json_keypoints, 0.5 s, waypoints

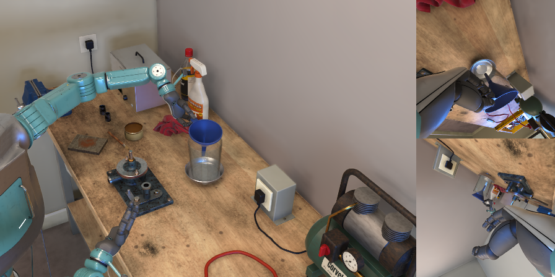R 482 145 222, 22 48 85, -28 86 -42, 50, tips 15 14 124, 21 79 125, 4 79 125. L 429 643 214, 89 -46 2, -2 0 100, 0, tips 16 -36 125, 24 -48 125, 3 -49 125. Camera 1099 -719 1269, -33 73 -60, 91 42 2
{"right": {"points": [455.5, 86.9, 120.6, 491.8, 114.9, 236.9, 472.5, 175.3, 207.4], "thumb": [15.0, 14.2, 124.3], "index": [21.2, 79.1, 125.2], "middle": [3.5, 79.1, 125.4]}, "left": {"points": [322.8, 698.6, 212.1, 429.2, 643.3, 223.9, 429.5, 643.3, 203.9], "thumb": [16.0, -35.9, 124.6], "index": [24.3, -47.5, 124.7], "middle": [3.4, -49.4, 125.5]}}

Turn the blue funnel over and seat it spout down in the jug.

{"right": {"points": [455.4, 86.7, 120.7, 491.7, 114.6, 237.0, 472.4, 175.0, 207.5], "thumb": [15.4, 14.0, 124.2], "index": [21.1, 78.6, 125.1], "middle": [3.6, 79.4, 125.0]}, "left": {"points": [323.0, 696.0, 175.1, 427.1, 642.4, 203.2, 429.6, 640.6, 183.2], "thumb": [18.1, -57.7, 116.3], "index": [19.4, -35.6, 119.0], "middle": [4.3, -43.0, 122.3]}}
